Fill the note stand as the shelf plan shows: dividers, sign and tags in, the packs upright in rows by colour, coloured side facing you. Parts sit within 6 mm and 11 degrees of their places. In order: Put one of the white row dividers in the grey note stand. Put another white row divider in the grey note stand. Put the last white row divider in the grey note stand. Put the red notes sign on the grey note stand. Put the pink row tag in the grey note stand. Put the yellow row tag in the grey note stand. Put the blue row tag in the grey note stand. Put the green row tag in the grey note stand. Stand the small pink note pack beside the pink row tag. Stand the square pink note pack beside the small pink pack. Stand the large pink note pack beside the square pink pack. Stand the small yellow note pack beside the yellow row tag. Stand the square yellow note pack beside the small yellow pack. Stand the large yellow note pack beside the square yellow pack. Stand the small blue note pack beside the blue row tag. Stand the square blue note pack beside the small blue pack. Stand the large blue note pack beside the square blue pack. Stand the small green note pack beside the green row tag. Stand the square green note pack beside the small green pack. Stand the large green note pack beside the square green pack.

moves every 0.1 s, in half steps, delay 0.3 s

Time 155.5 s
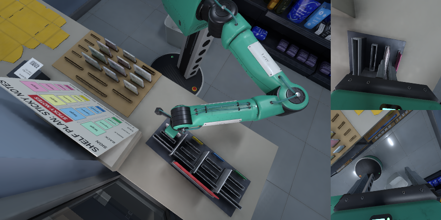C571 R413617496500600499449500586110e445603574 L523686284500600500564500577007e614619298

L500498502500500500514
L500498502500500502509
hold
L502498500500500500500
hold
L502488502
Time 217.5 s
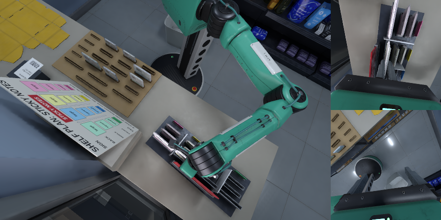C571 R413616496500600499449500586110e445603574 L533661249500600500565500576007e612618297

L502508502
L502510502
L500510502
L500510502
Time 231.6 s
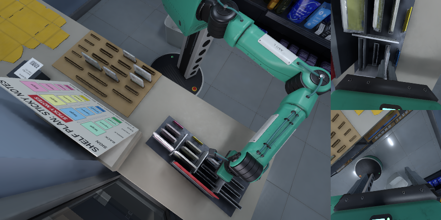C571 R413616496500600499449500586110e445603574 L571679243500600500565500576007e633613312

hold
hold
L500498502
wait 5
L502500502
L502504504500498500500
L502506504
L500508502
L500510502
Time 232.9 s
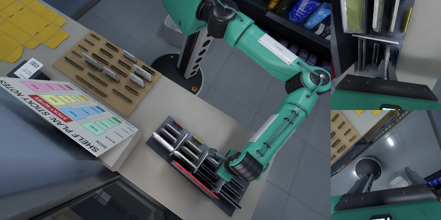C571 R413616496500600499449500586110e445603574 L570679244500600500565500576007e633613312

L502510502
L502510502
L502508502
L500508502
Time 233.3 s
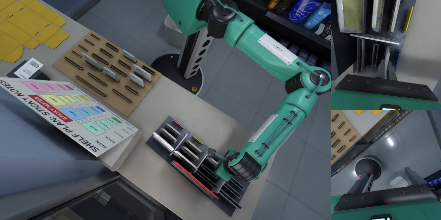C571 R413616496500600499449500586110e445603574 L570681244500600501564500577007e633613312

L500510502
L502510502
L502510502
L502508502498500500500
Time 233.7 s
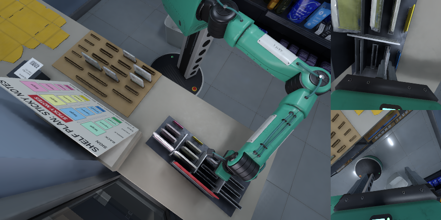C571 R413616496500600499449500586110e445603574 L571684244500600501564500577007e633613312

L500508502
L500506502
L500504502
L500498500
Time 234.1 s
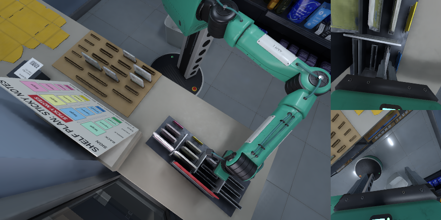C571 R413616496500600499449500586110e445603574 L571686244500600500564500577007e633613311

L500498502
hold
hold
hold
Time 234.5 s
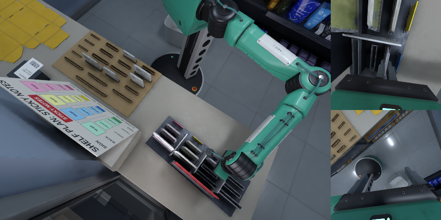C571 R413617496500600499449500586110e445603574 L571687244500600500564500577007e633613311

hold
L502498502500500500514
L500498502500500500509
hold
L500486502
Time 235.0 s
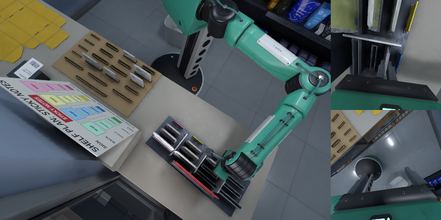C571 R413616496500600499449500586110e445603574 L571687244500600500564500577007e633613311

L502470502
L496452506
L487438513
L466434529
